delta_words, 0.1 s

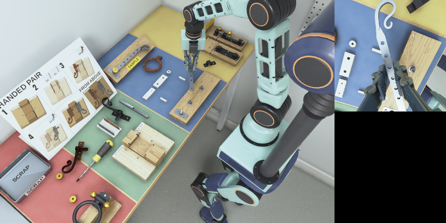R 99 923 856, 0 100 0, 100 0 1, 15. Base. Camera 1045, 0 83 55, 100 1 0

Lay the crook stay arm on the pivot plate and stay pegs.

R right 4 near 47 cw 22 close 15 B500500500
